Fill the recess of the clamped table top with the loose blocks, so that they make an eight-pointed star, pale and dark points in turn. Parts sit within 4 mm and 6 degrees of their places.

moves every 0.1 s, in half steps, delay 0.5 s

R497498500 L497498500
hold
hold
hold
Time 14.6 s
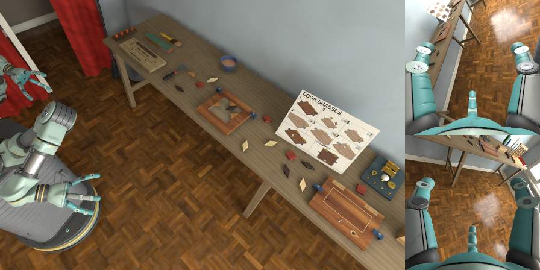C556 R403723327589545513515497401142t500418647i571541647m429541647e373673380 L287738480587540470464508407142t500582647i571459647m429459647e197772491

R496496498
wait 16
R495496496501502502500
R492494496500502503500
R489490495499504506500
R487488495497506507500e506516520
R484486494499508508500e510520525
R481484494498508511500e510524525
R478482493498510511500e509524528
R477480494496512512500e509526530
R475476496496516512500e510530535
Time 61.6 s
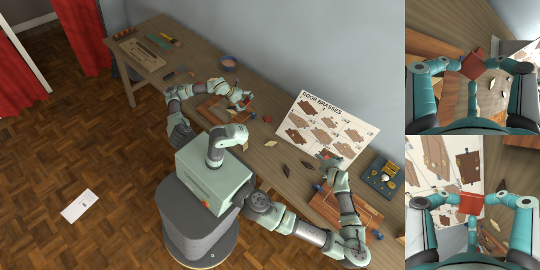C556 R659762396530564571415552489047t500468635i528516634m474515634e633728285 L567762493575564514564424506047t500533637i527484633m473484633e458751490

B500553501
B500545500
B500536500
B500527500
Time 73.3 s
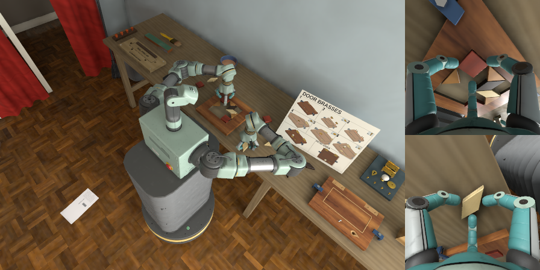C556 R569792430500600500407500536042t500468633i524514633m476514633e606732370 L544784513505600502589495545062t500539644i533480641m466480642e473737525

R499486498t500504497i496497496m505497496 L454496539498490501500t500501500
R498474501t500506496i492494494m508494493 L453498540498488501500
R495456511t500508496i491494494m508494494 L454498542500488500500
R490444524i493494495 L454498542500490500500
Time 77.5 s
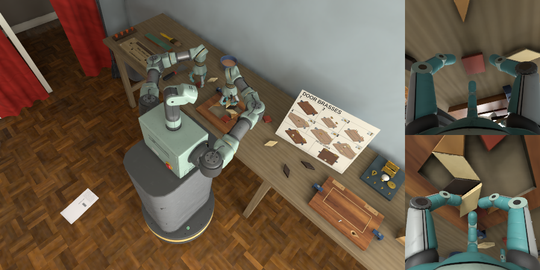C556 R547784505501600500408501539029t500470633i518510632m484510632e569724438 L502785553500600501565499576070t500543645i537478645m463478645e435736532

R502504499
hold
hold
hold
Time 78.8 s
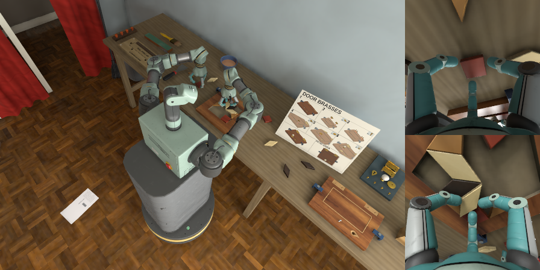C556 R547787505503600500408503539031t500470634i518510632m484510632e568725438 L502791553500600500566500575057t500537638i532482639m468482639e435739532

R553472478501520502500t500501500m496502503 Lt500496502i491505497m509505496
R568484472500522500500 Lt500493499i490506495m511506495
R576492469500522500500 L500496497i491505496m509504496
R580496468500522500500 L499488498
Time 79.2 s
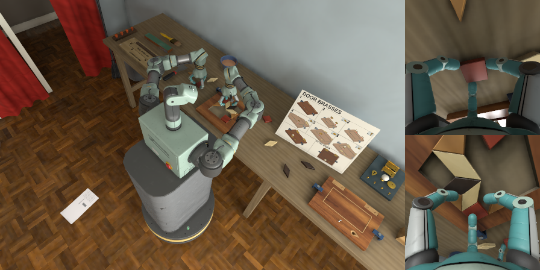C556 R547782505503600500409503541061t500458645i532519642m469518641e569722437 L502792553500600500566500575052t500535635i529483634m471483635e435740532

R582498467501522502500 L500474497
R582498467501524502500 L505456487500498500500t500493498m507504497
R581498466501522502500 L510442469500496500500i492506496
R581498466500522500500 L521436439498492501500
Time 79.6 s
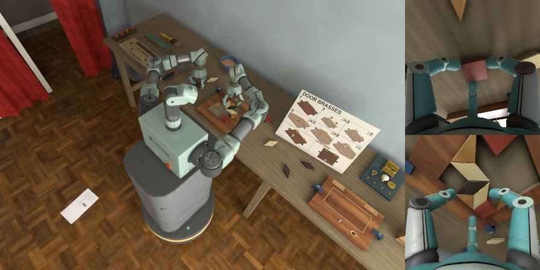C556 R555778502502600500413502549069t500458646i537521646m463521646e573720434 L502792553500600500566500575048t500534638i527484633m473485633e435740532

R581500466500522500500 L532440412498490501500
R582500467500522500500 L542454388498490501500
R582500467500522500500 L547468375498490501500
R580502468500522500500 L548484369497490502500
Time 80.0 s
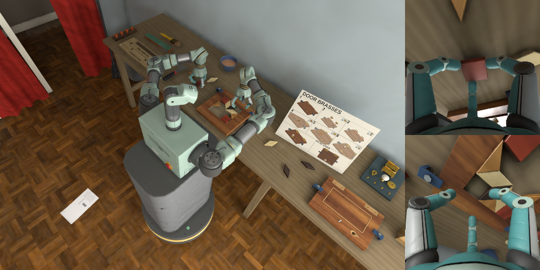C556 R570778497501600500422501562069t500458646i537521646m463521646e582720425 L502788552500600500565500576048t500534638i527484634m474485633e435737532

R579504467500524500500 L548494366496490501500
R579510467500524500500 L548502366496490501500t500493497i491506496m506502498
R579514467501522502500 L547506368498490501500e581520487
R576520469501522502500 L546512373498490501500e580514486
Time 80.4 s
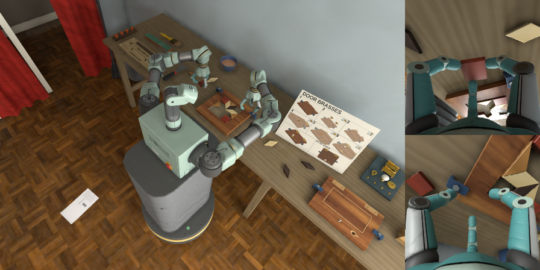C556 R584778491501600500430501572069t500458646i537521646m463521646e587720420 L508779537499600499561501579047t500533638i528484634m474486633e440734532

R570524471502522499500 L542518385498492501500e578516482
R554524477502520499500 L533520411497492502500e563520483
R537522484500518500500 L521520439497492502500
R518514490500512500500 L510514466
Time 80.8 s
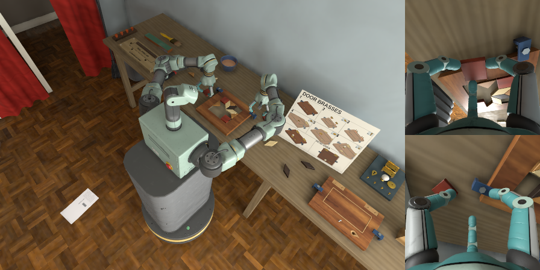C556 R598780486501600500441501581069t500458646i537521646m463521646e590722415 L516778515499600497556503583047t500533638i528484634m474485633e452737531

hold
L499500496499500498500
R498498497
hold
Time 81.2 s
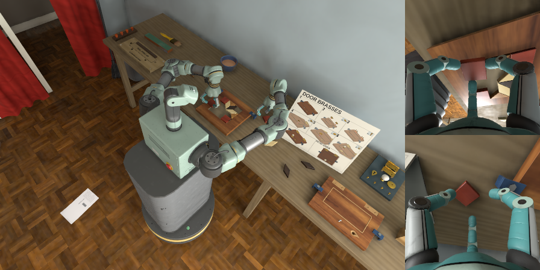C556 R610784482500600500451500587069t500458646i537521646m463521646e592725413 L523781497498600497552504585047t500533637i528484634m474485634e464740528

hold
hold
hold
R497496500 L497498500t500493497i491507496m505502499
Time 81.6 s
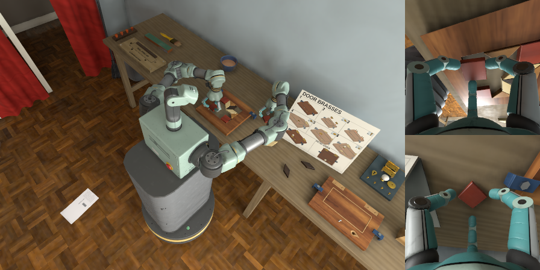C556 R611786481500600500455500589069t500458646i537521646m463521646e592725413 L524783494497600496550505586047t500533637i528484634m474485634e465741528

R496496501
hold
hold
hold
L499496498502512499500
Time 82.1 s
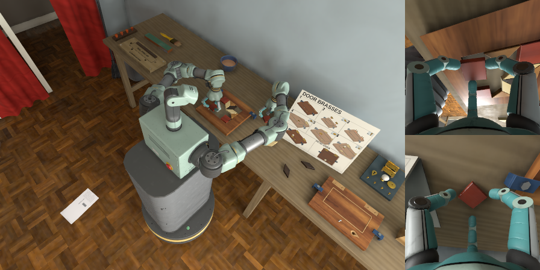C556 R611786481500600500455500589069t500458646i537521646m463521646e592726413 L524783494498600496550505586047t500533637i528484634m474485634e464741528

L499496498503524500500
L499496498503536500500
L500496497503542500500
L502498499501546502500
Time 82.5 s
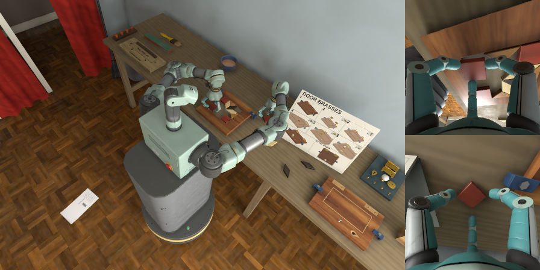C556 R611786482500600500455500589069t500458646i537521646m463521646e592726413 L524783494498600496550505586047t500532637i528484635m474485634e464741528

L502498499501548502500
L500498500501548502500
L499496498502548499500
L499496498500548500500
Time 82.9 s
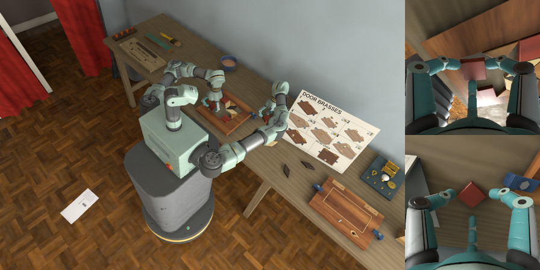C556 R611786482500600500455500589069t500458646i537521646m463521646e592726413 L524783494497600497564504576047t500532637i528484635m474485634e465739528

L499496498501548502500
L500498500501548502500
L502498499501548502500
L502498499501548502500
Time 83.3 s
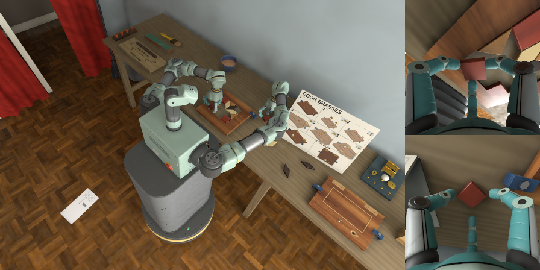C556 R611786482500600500455500589069t500458646i537521646m463521646e592726413 L524783495496600499583504555047t500532637i528484635m474485634e466735528

L499496498501548502500
L500496500501548502500
L499498498500548503500
L500498500500548503500
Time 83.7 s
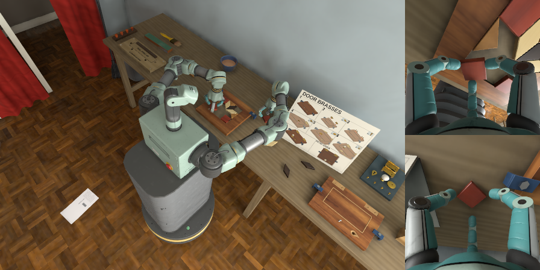C556 R611786482500600500455500589069t500458646i537521646m463521646e592726413 L524783495495600501594504533047t500532637i528484635m474485634e466733528

L500498500501548504500e509488499
L500496500501548504500
L500496497501548504500
L500498497500544503500
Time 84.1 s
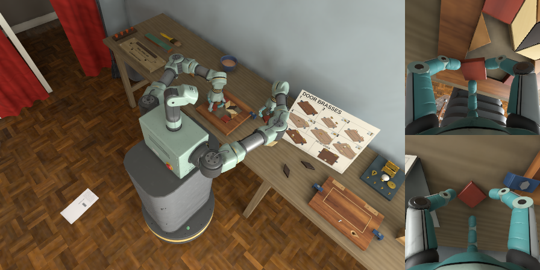C556 R611786482500600500455500589069t500458646i537521646m463521646e592726413 L524783495494600503600506501047t500532637i528484635m474485634e467729528

L500498497500538503500
L499498498500524503500
hold
L499498498500504500500
